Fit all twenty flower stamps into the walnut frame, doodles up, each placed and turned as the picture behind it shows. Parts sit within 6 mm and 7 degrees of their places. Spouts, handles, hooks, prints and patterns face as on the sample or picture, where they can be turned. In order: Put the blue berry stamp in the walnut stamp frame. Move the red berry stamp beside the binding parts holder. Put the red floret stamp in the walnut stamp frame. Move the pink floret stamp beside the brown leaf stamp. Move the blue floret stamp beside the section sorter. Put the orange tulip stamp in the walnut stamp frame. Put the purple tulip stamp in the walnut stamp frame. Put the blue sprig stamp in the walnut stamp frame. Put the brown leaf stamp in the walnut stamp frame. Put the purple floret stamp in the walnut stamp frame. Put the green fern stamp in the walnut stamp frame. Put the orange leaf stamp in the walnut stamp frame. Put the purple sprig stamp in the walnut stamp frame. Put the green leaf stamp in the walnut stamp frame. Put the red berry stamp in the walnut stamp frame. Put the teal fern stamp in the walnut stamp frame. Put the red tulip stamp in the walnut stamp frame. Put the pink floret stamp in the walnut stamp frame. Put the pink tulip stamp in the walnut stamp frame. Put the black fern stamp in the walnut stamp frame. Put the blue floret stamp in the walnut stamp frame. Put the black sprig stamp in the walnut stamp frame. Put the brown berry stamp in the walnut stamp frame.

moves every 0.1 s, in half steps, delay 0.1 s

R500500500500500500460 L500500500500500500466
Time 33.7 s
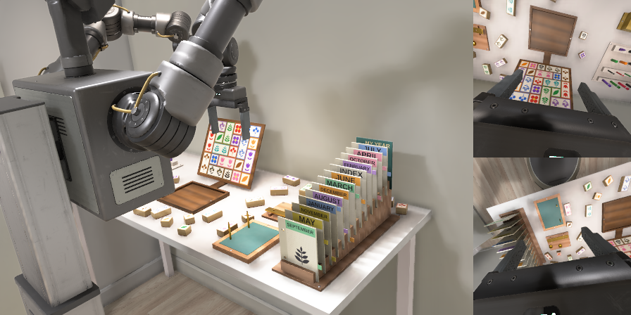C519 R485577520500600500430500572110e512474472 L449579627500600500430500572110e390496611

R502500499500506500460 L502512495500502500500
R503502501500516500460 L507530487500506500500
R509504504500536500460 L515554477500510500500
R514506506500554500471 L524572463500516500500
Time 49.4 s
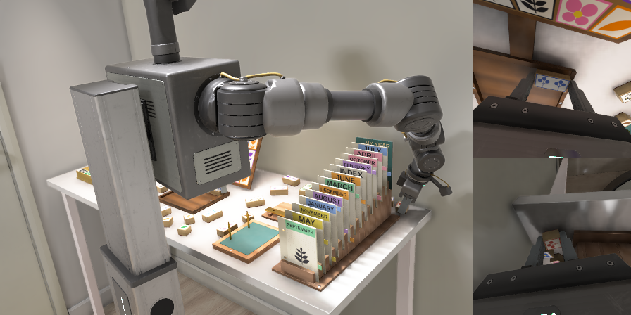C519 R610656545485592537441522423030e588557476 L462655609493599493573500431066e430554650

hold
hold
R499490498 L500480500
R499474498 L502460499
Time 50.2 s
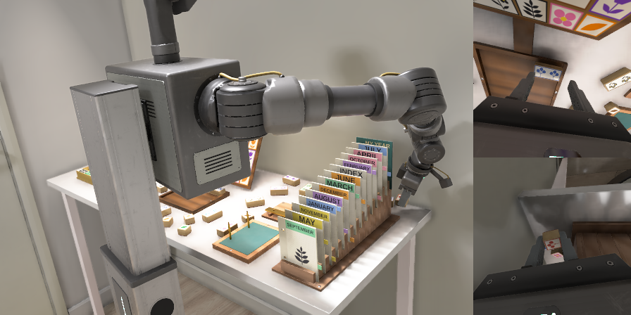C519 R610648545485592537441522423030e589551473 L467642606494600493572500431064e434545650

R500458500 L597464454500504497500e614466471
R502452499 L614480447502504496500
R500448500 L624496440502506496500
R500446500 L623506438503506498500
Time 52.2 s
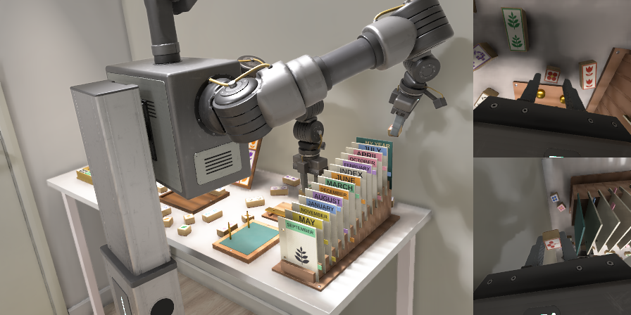C519 R604594550485592537441522423030e586516467 L544649570500600500564500423044e502550603

R485490510
R495494503 L500500500
R500498500
hold
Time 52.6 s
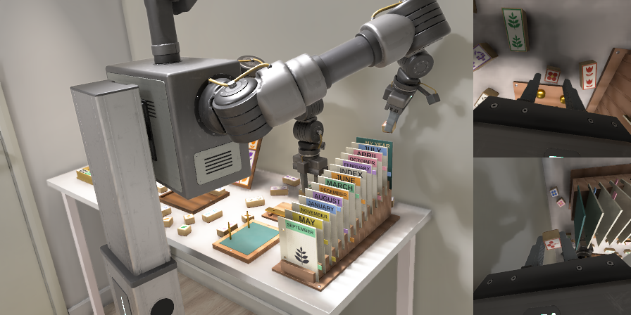C519 R601592552485592537441522422030e585514469 L544649570500600500564500423044e502550604

hold
L499514498
L499526498
L499534498
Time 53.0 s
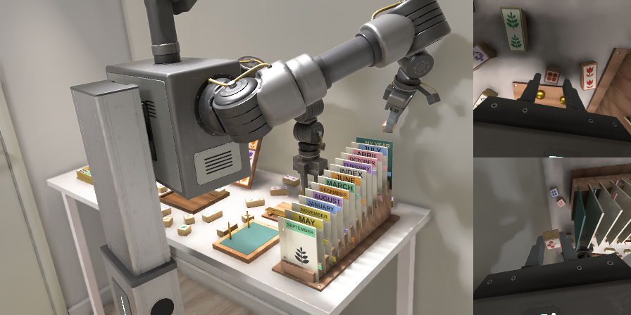C519 R601592552485592537441522422030e585515469 L543651569500600500564500423044e502551603

L500530500502500499500
L500522500
L500510500500500500478
L499504498
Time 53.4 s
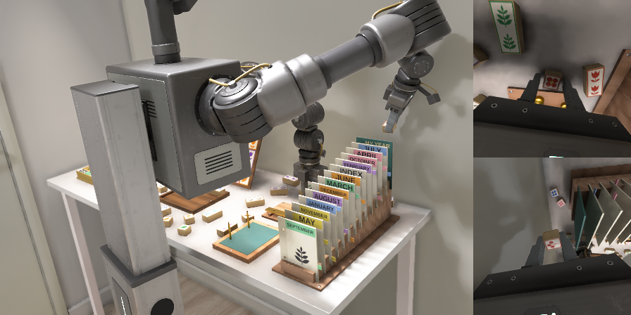C519 R601592552485592537441522422030e585515468 L544656569500600500564500423044e503555602

hold
hold
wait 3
R488490504 L498480501
R475480510498500501500 L496460501
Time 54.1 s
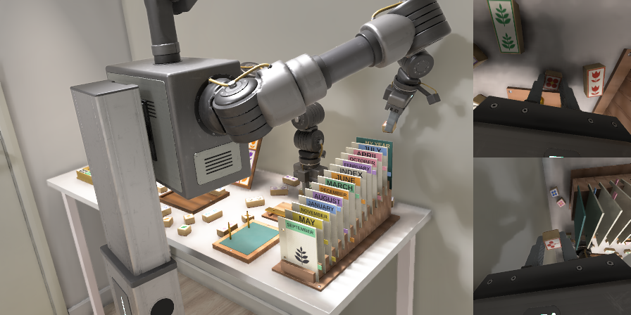C519 R601592552485592537441522422030e585515468 L543656569500600500564500423030e503556602

R454472518497500502500 L487450506502506499500
R431474527495500503500 L473458514500512500500
R409482535493500505500 L450468526500522500500
R397496541492498506500e484486543 L429478538500532500500
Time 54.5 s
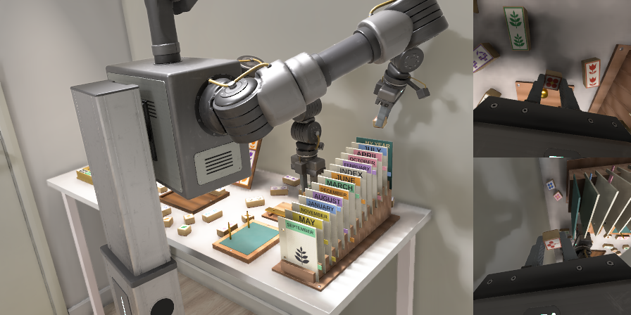C519 R593588555484592535441519422030e584512470 L541648570500600500561500421030e501550606

R389518547492498506500e484498553 L406486551500542500500
R387538545492498506500e487514561 L389492558498550501500
R387558545491500509500e488532567 L380496562498554501500
R389570544491500509500 L380498562501554502500
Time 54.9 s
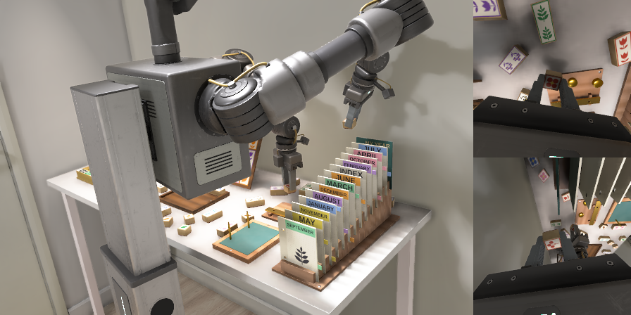C519 R572591563480593530441513421030e581511480 L524645579501600500538500407030e490545620

R392582542493500507500 L380500562501554502500
R397590538493498505500 L380498562501554502500e405484570
R411596533493500505500 L378498564498556501500e397488565
R429598528495500503500 L378498564498556501500e383498563
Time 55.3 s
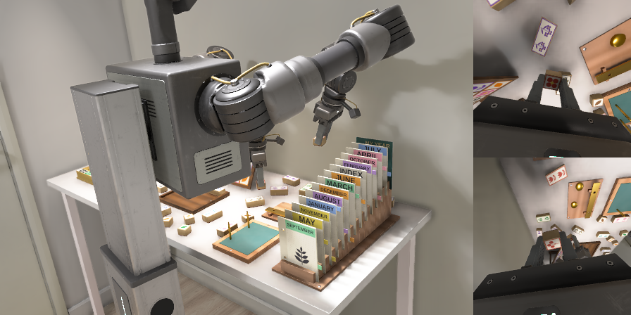C519 R551607572475594524441505420030e578521496 L500645592501600500501500400030e472542635

R452600519 L380498562500554500500e360516562
R471604511498500501500 L380498562500554500500
R488598504e492568520 L385496559501554502500e338522541
R496594501e493562517 L391496557501550502500e338520526
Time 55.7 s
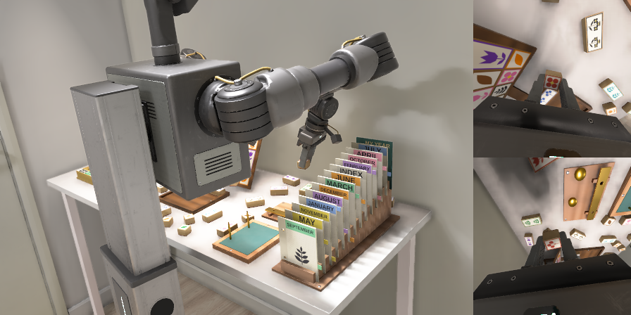C519 R540627576474594522440502420030e574536506 L475644605501600500463500407030e445543647

R500590497e494562512 L404500548501544502500e360514510
R502584499e491560509 L423502540501534502500
R502580499e490558510 L447506525501524502500
R502570499e489548508 L470508516500516500500
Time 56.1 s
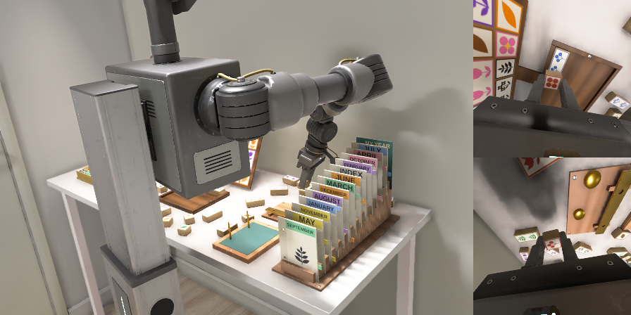C519 R539647576474594521441502420030e572551509 L455644615500600500436500423030e413546650

R502552499 L489512508
R500532500 L495516503
R500518500
R499506498500500500512
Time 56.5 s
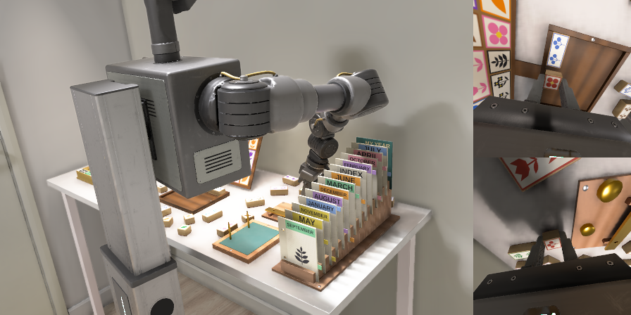C519 R539656576474594522440502420030e570556510 L452646617500600500432500427030e410547650

L502500499
hold
R502500499
hold
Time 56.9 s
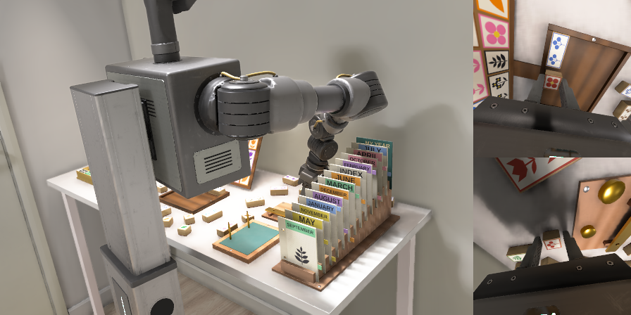C519 R539657576474594522440502420042e570557510 L452647617500600500432500427030e411548650

R500498500
hold
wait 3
L500512500
L500526500500502500500
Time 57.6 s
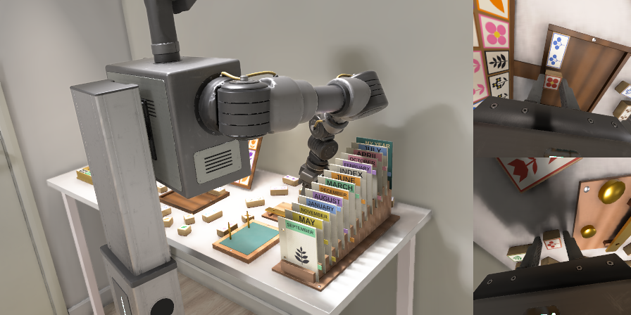C519 R539657576474594522440502420042e570557510 L452648617500600500432500427030e411548650

L500534500
L502534499
L503524498
L507512500500500500510
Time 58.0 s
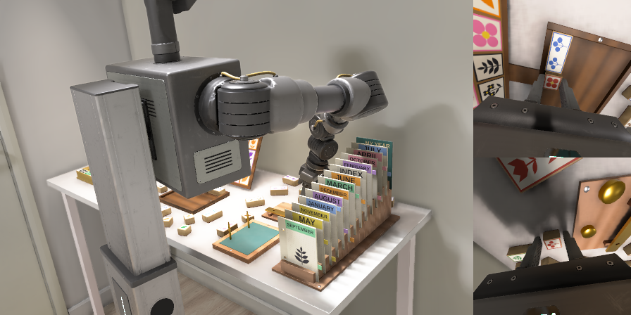C519 R539657576474594522440502420042e570557510 L452654617500600500431500427030e413552650

L506504501500500500504
hold
hold
hold
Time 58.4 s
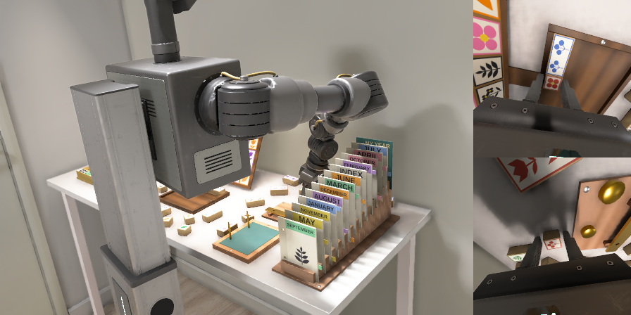C519 R539657576474594522440502420042e570557510 L453655617500600500431500427034e413552650

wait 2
R500480500 L500482500
R500460500 L502468499
R500436500 L508462490499500498500
R500424500 L518470477498498497512
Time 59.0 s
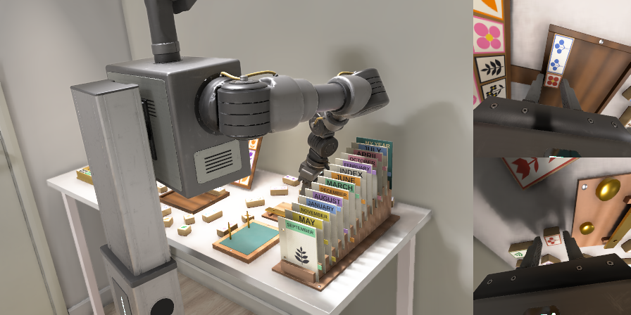C519 R539653576474594522440502420042e571554510 L453652617500600500431500427034e413551650

R500410500 L541478464497496492500
R500404497500500500503e512424486 L563486453495496489500
R502398489499498498500 L589494442491496484500
R503398473498494497500 L607498440489494481500e583510496
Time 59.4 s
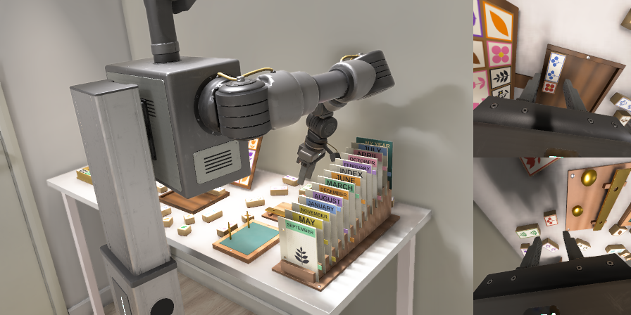C519 R539636576474594522440502420042e573542507 L460647611505600498433502426046e419549651

R505400452497490492500 L617502440488492479500e585514492
R509404430496484488500 L621502442488492479500e579518491
R513416408493480483500 L623502445487492478500e572524484
R513426390491476480500 L625502449487494478500
